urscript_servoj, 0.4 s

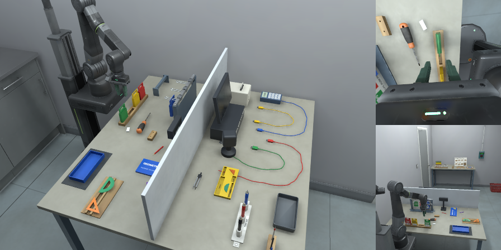R joints 20 15 106 0 59 -111, 360 -178 192, 0 0 -100, -100 -2 0, 36. Torso joints 485. Base. Camera 1281 -1401 1162, -30 71 -64, 93 36 -4
servoj([0.3507, 0.2561, 1.8571, 0.0066, 1.0262, -1.9435])
rq_move(171)
set_torso([0.485])
set_base([0.000, 0.000, 0.0000])

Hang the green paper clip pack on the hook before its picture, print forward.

servoj([0.3572, 0.2772, 1.8901, 0.0017, 0.9751, -1.9486])
